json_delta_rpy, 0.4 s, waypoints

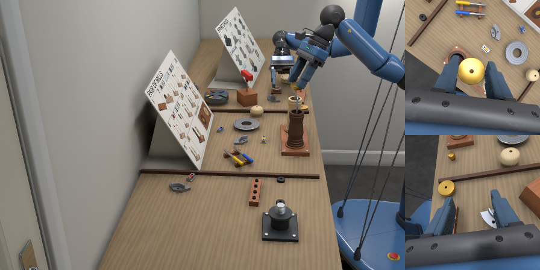R 405 -264 897, 27 77 -57, 94 -34 0, 60. L 512 93 1046, 50 5 -86, 11 -99 1, 45. Base. Camera 1161 1468 1614, -21 -87 -45, -97 25 -4

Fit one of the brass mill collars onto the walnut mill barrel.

{"right": {"position": {"x": 0.3, "y": -0.6, "z": -0.4}}, "left": {"position": {"x": -3.7, "y": 12.3, "z": 2.6}, "rotation": {"roll": 0.3, "pitch": 0.2, "yaw": 0.1}, "grip": 0.37}, "base": {"forward": 0.1, "left": -0.6, "turn_left": 0.0}}
